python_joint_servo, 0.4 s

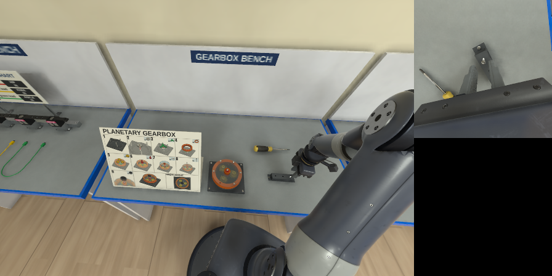R joints 1 43 98 0 39 -106, 480 -6 75, 1 0 -100, -97 -26 -1, 24. Torso joints 534. Base. Camera 6 190 752, 53 30 -80, 49 -87 0
arm.servo_j([0.016, 0.747, 1.702, 0.004, 0.682, -1.848])
arm.gripper.move(0.024)
torso.move(0.534)
base.move(0.000, 0.000, 0.000)

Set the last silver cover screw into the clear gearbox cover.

arm.servo_j([0.017, 0.804, 1.701, 0.004, 0.627, -1.849])
